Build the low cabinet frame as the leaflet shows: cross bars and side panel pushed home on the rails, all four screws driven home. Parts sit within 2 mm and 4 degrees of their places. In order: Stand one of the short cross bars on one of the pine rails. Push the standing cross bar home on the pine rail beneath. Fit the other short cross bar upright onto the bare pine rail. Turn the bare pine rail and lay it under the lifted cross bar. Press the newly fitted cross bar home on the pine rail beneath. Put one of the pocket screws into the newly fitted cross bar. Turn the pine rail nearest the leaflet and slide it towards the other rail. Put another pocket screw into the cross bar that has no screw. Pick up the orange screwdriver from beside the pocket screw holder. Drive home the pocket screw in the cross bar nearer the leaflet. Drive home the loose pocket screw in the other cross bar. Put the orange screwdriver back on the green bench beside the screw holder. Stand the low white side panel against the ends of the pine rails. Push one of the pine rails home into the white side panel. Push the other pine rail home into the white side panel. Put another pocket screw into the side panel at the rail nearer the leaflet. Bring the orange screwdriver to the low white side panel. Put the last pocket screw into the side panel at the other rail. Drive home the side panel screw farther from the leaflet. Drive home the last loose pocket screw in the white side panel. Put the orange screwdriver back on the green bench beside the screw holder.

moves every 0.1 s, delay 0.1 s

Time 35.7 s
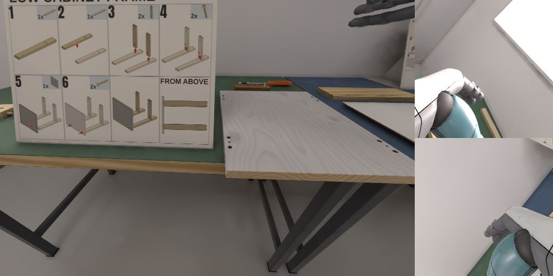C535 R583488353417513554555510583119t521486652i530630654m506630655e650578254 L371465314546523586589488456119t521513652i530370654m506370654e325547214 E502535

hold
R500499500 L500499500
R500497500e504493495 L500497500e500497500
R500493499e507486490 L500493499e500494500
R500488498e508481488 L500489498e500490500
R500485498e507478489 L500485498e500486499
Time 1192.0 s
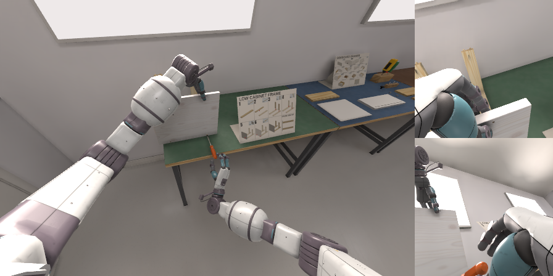C546 R511677380474502597555418516044t521526653i534590655m509591654e588647263 L494607434533594510526501403012t522455652i533423654m509422654e412603322 E502546

R501502500515498444500e535476520
R502502501515498444500
R502501501515498444500e544467518
R502501501515498444500
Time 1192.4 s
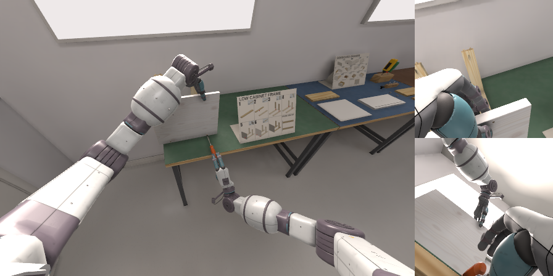C546 R511678380475501597481402496044t521526653i534590655m509591654e600639271 L494607433533594510526501403012t522455652i533423654m509422654e412603322 E502546

R501501500514498444500e546461513
R501501500514497444500
R501501500514497443500
R502501500513498443500e537467500
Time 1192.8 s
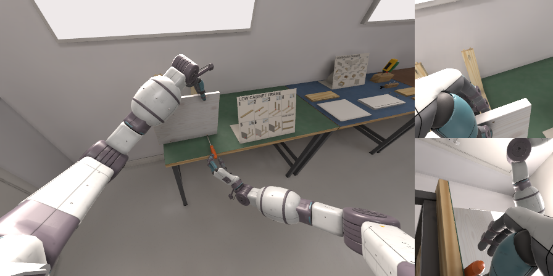C546 R511678380475500597419446479044t521526653i534590655m509591654e617625276 L494607434533594510526501403012t522455652i533423654m509422654e412603322 E502546

R502501499513498446500
R501500499510498458500
R500501498506498471500
R500500499503499479500
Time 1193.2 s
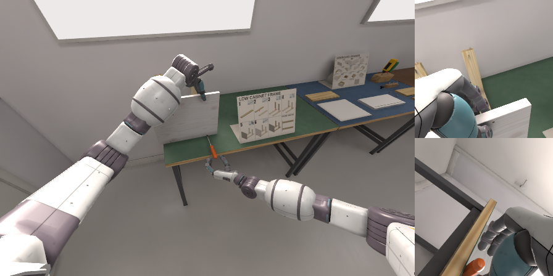C546 R511679380475499597404511475044t521526653i534590655m509591654e628617273 L494607434533594510526501403012t522455652i533423654m509422654e412603322 E502546

R500500501504499481500
R499501500504500482500
R499500499505500482500
R500501498505500479500
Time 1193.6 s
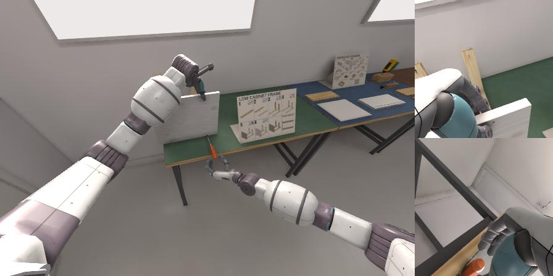C546 R510678379474500597411538476044t521526653i534590655m509591654e627624264 L494607433533594510526501403012t522455652i533423654m509422654e412603322 E502546

R501501500506500476500
R502503500506501474500
R502502501507501473500
R501502500509501465500
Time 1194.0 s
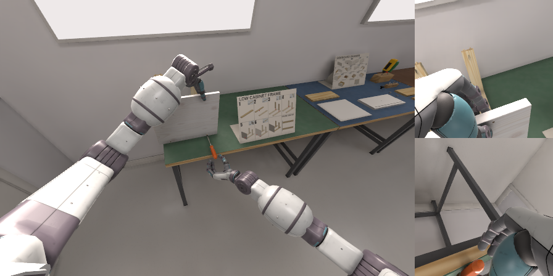C546 R511679379473501596429567480044t521526653i534590655m509591654e616639249 L494607434533594510526501403012t522455652i533423654m509422654e412603322 E502546

R500502500512501457500 Li499515495m499513494
R500501500514501450500e459523493
R500501501515501447500
R499500501515502445500
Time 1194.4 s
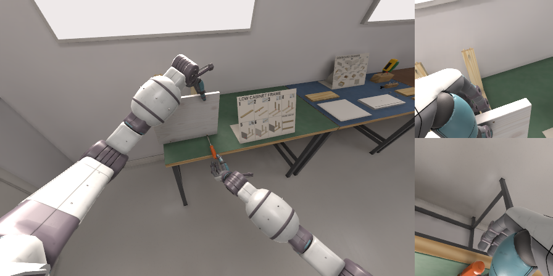C546 R512679379472500596482598494044t521526653i534590655m509591654e604647244 L494607434533594510526501403012t522455652i534423654m509423654e412603322 E502546

R499501501515502445500e466512510
R498500503516501445500
R496501507516501445500
R495501511516501445500
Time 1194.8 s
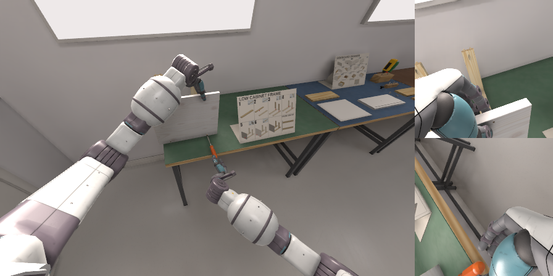C546 R512679380473501596555582515044t521526653i534590655m509591654e592651248 L494607434533594510526501403012t522455652i534423654m509423654e412603322 E502546

R495501512516501445500
R495501511516500445500
R495501511516500445500
R496501508512500460500
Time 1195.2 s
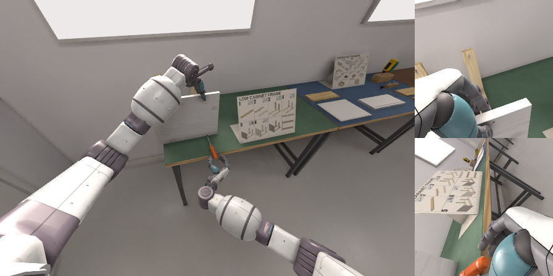C546 R511679384474501597595517525044t521526653i534590655m509591654e584650259 L494607433533594510526501403012t522455652i534423654m509423653e412603322 E502546

R498501505506499481500
R498501501
hold
R499501500500500500500
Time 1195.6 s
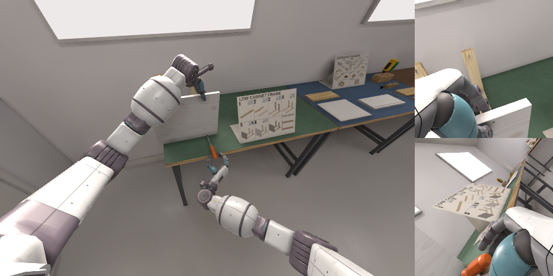C546 R510679386474500597596489526044t521526653i534590655m509591654e582649265 L494607433533594510526501403012t522455652i534423654m509423653e412603322 E502546

R500501501
Rt500503500i500497500m500498500
R501499500t500504500i500499500m500499500
R501499499t501509498i500496499m500497499
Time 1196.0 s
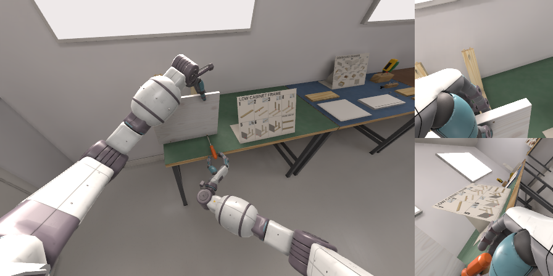C546 R510680386474500597596489526042t521527653i534589655m509590654e581649265 L494607433533594510526501403012t522455652i534423654m509423653e412603322 E502546

Rt500502500i500498500m500499500
Rt500504500i500495500m500496500
hold
Rt500503500i500495500m500496500
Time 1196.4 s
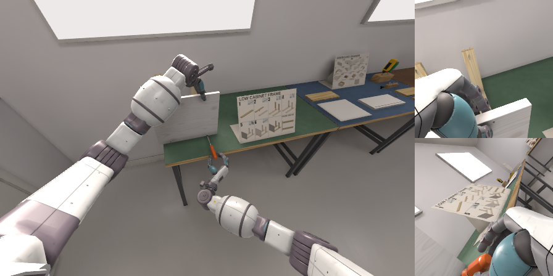C546 R510679385474500597596489526034t521532653i534585655m509587654e582649265 L494607434533594510526501403012t522455652i534423654m509423653e412603322 E502546

Rt500504500i500495500m500496500
Rt500504500i500495500m500496500
Ri500495500m500496500
Rt500504500i500495500m500496500
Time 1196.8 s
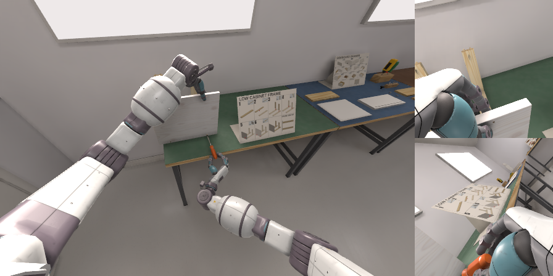C546 R510679385474500597596489526024t522536653i534579655m509582654e582649265 L494607433533594510526501403012t522455652i534423654m509423653e412603322 E502546

Rt500504500i500495500m500496500
Rt500499500i500499500m500496501
Rt500499500m500496501
Rm500495500
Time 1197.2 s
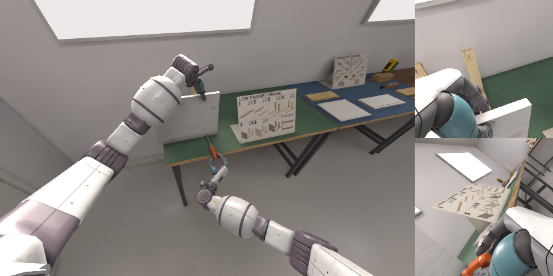C546 R510679385474500597596489526020t521537654i534577655m509578655e582649265 L494607434533594510526501403012t522455652i534423654m509423653e412603322 E502546

Rm500494500
Rt500506499i500497499m500497499
Rt501518495i499492497m499494496
Rt503529491i498487496m499489494
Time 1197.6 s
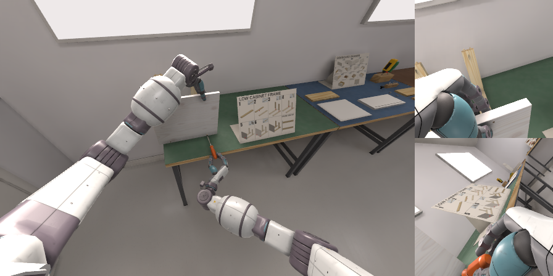C546 R510679385474500597596489526018t522537654i534576654m509574655e582649265 L494607434533594510526501403012t522455652i534423654m509423653e412603322 E502546

Rt503530489i498486495m499487493
Rt502522493i498489497m499490496 Lt503478492i497515495m499512495
R500500503t502519494i498490497
R499500504499500504500
R499499505495500517500t502520493i498489496
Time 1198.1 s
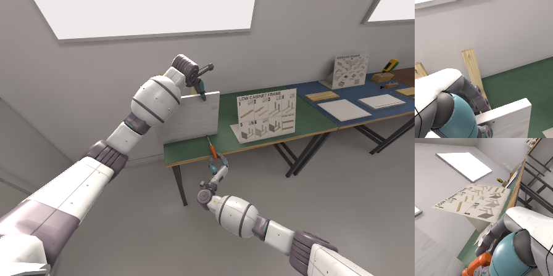C546 R510679386474500597596489526015t522540653i534575654m508574654e582649265 L494607433533594510526501403012t522455652i534423654m508422653e412603322 E502546

R498499506492501529500t502523492i498488496m500489495
R498500505490501536500t504527490i498487495m500487494
R497500505489501537500t506529490m499485494
R498501505489500537500t509528490m499484493
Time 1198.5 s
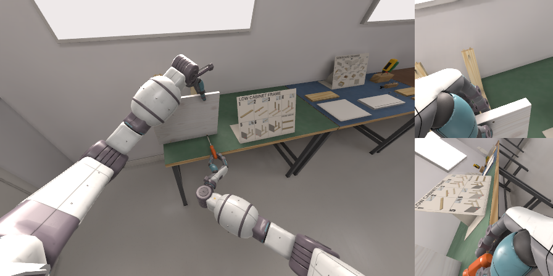C546 R510679386475500597594522525014t517540652i534573654m509576654e581650261 L494607434533594510526501403012t522455652i534423654m508422654e412603322 E502546

R498501504490500537500
R498502503490500537500t512526491
R497502503489500538500t514526491i497491497m499483492
R497502503489500538500
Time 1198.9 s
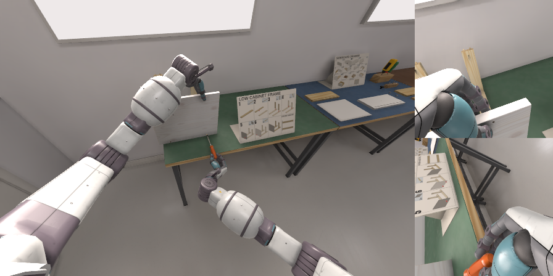C546 R509678387475500597571568518010t513542651i534570652m509576655e583652256 L494607434533594510526501403012t522455652i534422654m508422654e412603322 E502546

R498502503490500538500t518526491i497494498
R498502503490499538500
R499502504491499533500t516528490i497492497
R499501504495499520500
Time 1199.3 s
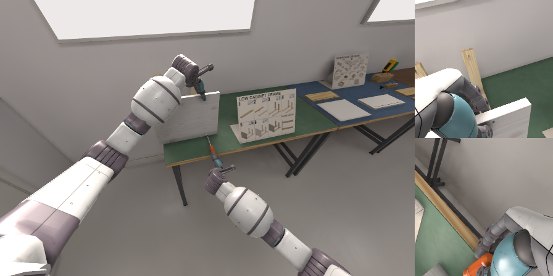C546 R509678387475501597528596506012t519541652i534572653m508574654e588652251 L494607434533594510526501403012t522455652i534422654m508422654e412603323 E502546

R499500504498499508500t508527490i497487496m500487494
hold
hold
R499501505497500512500
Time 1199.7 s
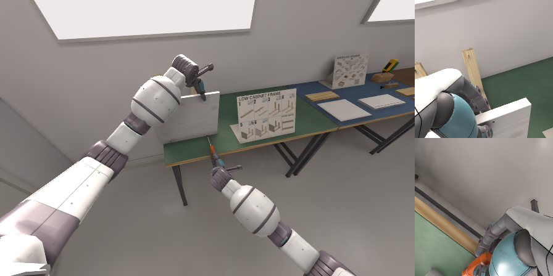C546 R509678386475501597511599501012t524541653i535574654m508573654e590651250 L494607434533594510526501403012t522455652i534422654m508422654e412603322 E502546

R499501505494500524500t504527490i496485495e509498497
R500501505493500530500e514496496
R500502505493499531500e517494498
R501502505492499531500e520491501
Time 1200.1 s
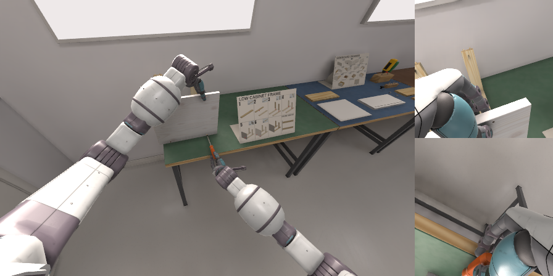C546 R509678387475501597485599495012t524541653i534574654m508572654e593651248 L494607434533594510526501403012t522455652i534422654m508422654e412603322 E502546

R500503505492499531500e522489504
R500502505492500531500
R500502504493500529500i497488496
R501501505495500519500
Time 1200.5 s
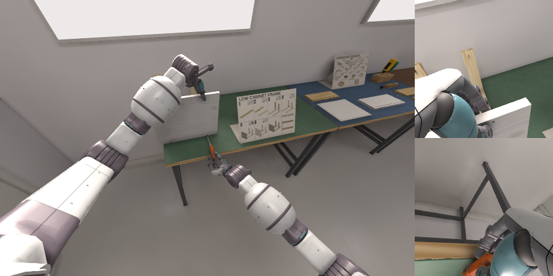C546 R509679387475501597446583486011t518541652i534571653m508574654e600648248 L494607434533594510526501403012t522455652i534422654m508422654e412603322 E502546

Rt513527490i497490496m500485493
R499500504500499503500
hold
Rt515527490
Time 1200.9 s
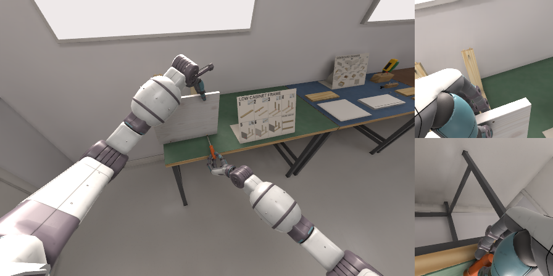C546 R509679387475501597434573482011t515541652i534570653m508575654e605645249 L494607434533594510526501403012t522455652i534422654m508422654e412603322 E502546

hold
R499500504498500507500t516527490
R498500505496500518500
R499500505494500526500e537465535
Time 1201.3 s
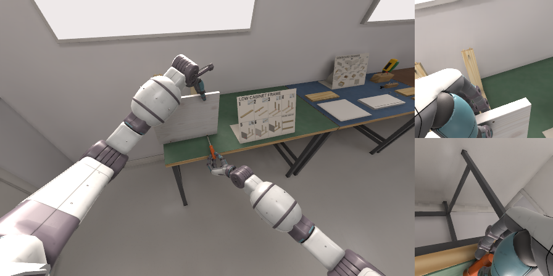C546 R509679387474501597432571481011t515542652i534570653m508575654e606644250 L494607434533594510526501403012t522455652i534422654m508422654e412603322 E502546

R501499506494501526500t517527490m500484492e542455546
R502499506495501521500
R501500506496500518500e531445558
R502499506496500517500e523448556
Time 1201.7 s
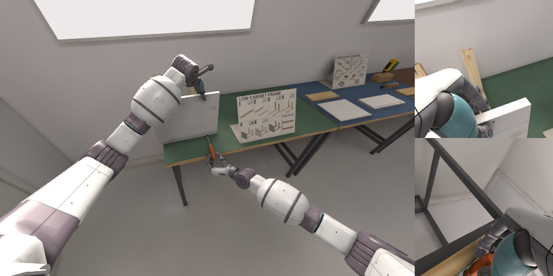C546 R508679387475501597413545477011t516542652i534571653m508575654e619632262 L493607434533594510526501403012t522455652i534422654m508422654e412603322 E502546

R502498506496500513500t517527490i497489496
R501500505498500507500
hold
hold
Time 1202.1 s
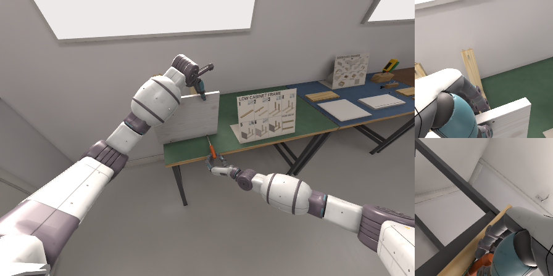C546 R509679386475501597407529476011t517542652i534571653m508575654e625619275 L494607434533594510526501403012t522454652i534422654m508422654e412603322 E502546

Rt517528489
hold
R500499507
R500499508499500505500
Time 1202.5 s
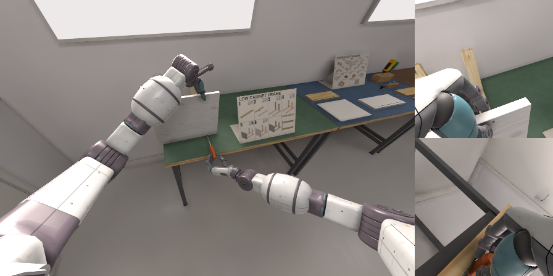C546 R509680387475501597408529476011t519541652i534571653m508575654e625618275 L494607434533594510526501403012t522454652i534422654m508422654e412603322 E502546

R500499508496501517500
R500499508492501529500
R499500507491501536500
R500500507491501538500e481505515
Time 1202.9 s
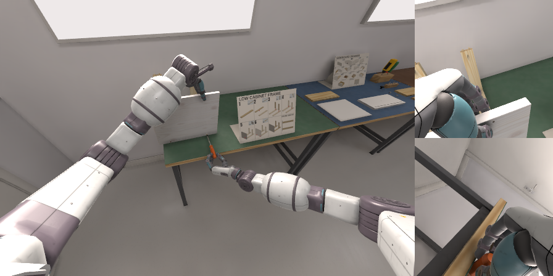C546 R509680387475501597404510475011t520541652i534571653m508575654e625614281 L494607434533594510526501403012t522454652i534422654m508422654e412603322 E502546

R500500506490501538500t505527490i497490496m500485494 Lt502479491m500512495
R499500506490501538500
R499500506490502538500
R499501506492502535500e471524499
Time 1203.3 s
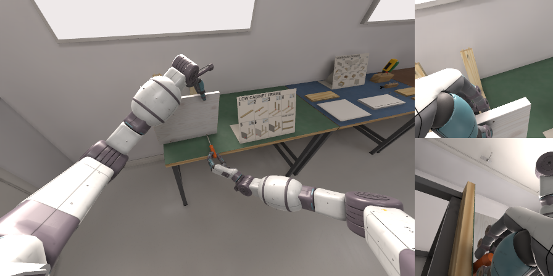C546 R509679387474502596412459477011t516542652i534570653m509577654e618618285 L494607434533594510526501403012t522454651i534422654m509422654e412603322 E502546

R500500505495502523500t513526491i497493498m499482493
hold
hold
Rt516526491m499482492
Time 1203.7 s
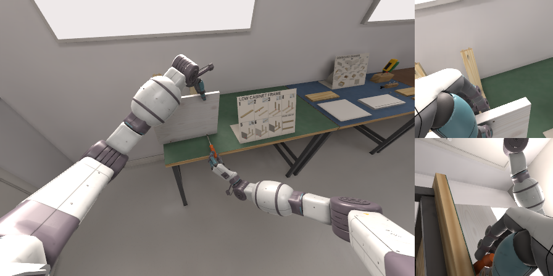C546 R509679387474501596429432482010t512542651i534568653m509578655e611624284 L494607434533594510526501404012t522454651i534422654m509422653e412603322 E502546

R500500505500501498500
R500501504502501489500 L502505499
R502501503504500482500t517527490i498493497 L502503499
R503501502504500483500 L501501499
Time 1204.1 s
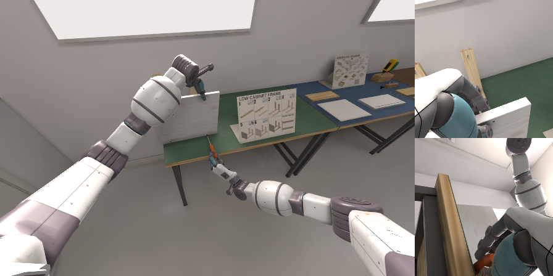C546 R509680387474501597425436481011t514542652i533569653m508577654e612623284 L494607434533594510526501404012t522454651i534422654m509422653e412603322 E502546

R502501500503500488500t510518495i498494498m500488496 L501500498t501486495i498511496m500508497
Rt500504499i499497499m500498499 L501500498t500497499i500503499m500502499
Rt496500500i499499500m500501500 Lt500501500i500499500m500499500
Rt496500500
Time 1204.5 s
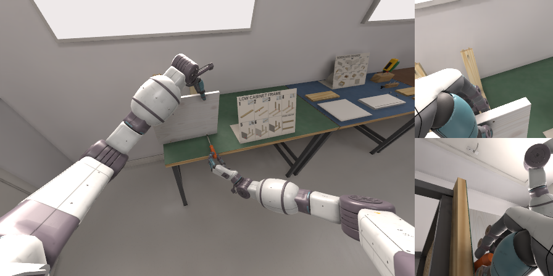C546 R509680386474501597415452478012t518541652i534571653m508576654e616620283 L493607433533594509526500403013t522455651i534421654m510421654e412602322 E502546

Rt498500499i499500500m500501500 Lt500501500
Rt500500499i500501500m500501500 Lt500502500i500501500m500501500
Rt500497499i500504500m500504500 Lt500504500i500498499m500498499
Rt503492500i500512500m501508499 Lt500511501i500493500m500493500
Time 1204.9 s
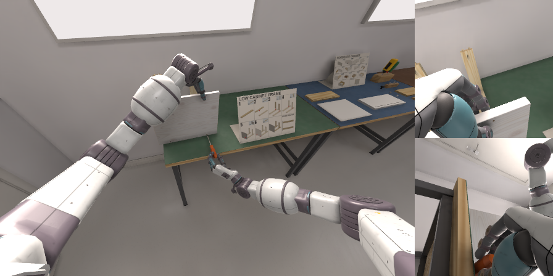C546 R509680386474501597415452478015t514539652i534571653m508579655e616620283 L493607433533594509526500403017t522456651i534419655m509419654e412602322 E502546

Rt506487501i501516500m502512499 Lt499515501i499488499m499488499
Rt506490501i500517501m501509500 Lt499517502i499486500m499486500
Rt504495501i500508501m501503500 Li500493500m500493500
Ri499502501m500498501 Li500499501m500499501
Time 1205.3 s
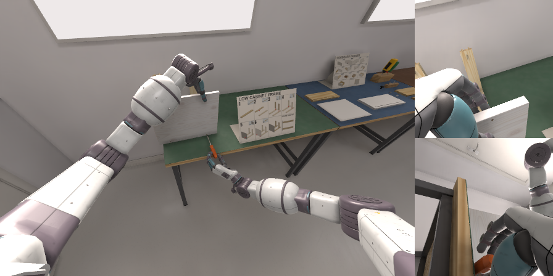C546 R509680387475501597415452478039t519528652i534586654m509590654e616620283 L494607433533594509526500403042t521470653i533407654m509408654e412602322 E502546

Rm500498500 Lt500503500
hold
Li500501500
Rt501500500
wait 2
R503500490 L500495500
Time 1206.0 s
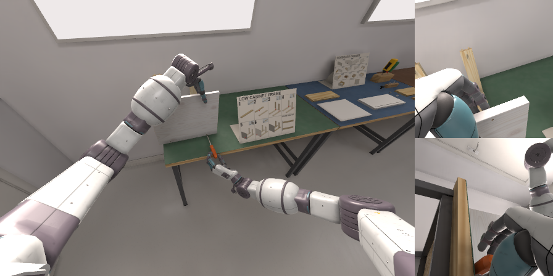C546 R509680387475501597415452478041t521527653i533588654m509589654e616620283 L494607433533594509526500403050t521477653i533407655m509407655e412602322 E502546

R506500480e512497490 L500488501
R509501468e518497484 L500478500
R510499464e520496481 L502471497501501501500
R510500463499500500500e520497479 L505467490504505502500
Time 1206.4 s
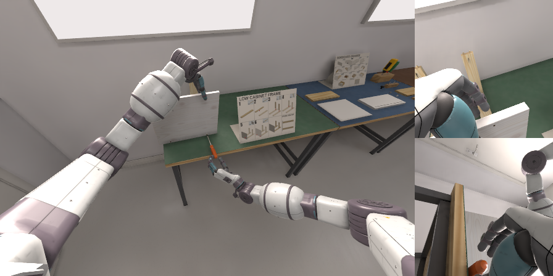C546 R512680378475502597415452479041t521527653i533588654m509589654e620619280 L494601433533594509526500403050t521477653i533407655m509407655e412600323 E502546

R512496470497499501500e521492483 L509466484508510503500
R517486484490497503500e528479490 L511475479512514505500
R523477495482495504500e535465495 L512488476515517507500
R528467507477495505500e538454498 L513500474516518509500
